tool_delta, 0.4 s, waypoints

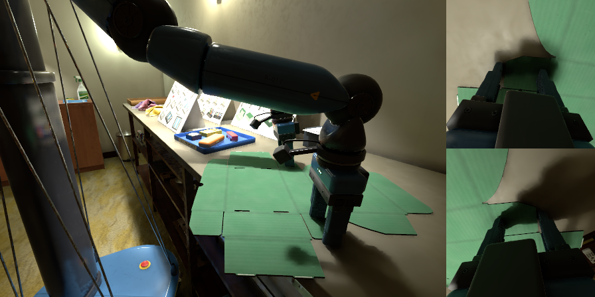R 185 257 337, 0 100 7, -5 7 -100, 60. L 205 255 661, 18 98 -7, -5 -7 -100, 60. Base. Camera 272, 0 32 95, 100 0 0

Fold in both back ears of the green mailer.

R500495502500500500501 L499506503500499500501 B500500500
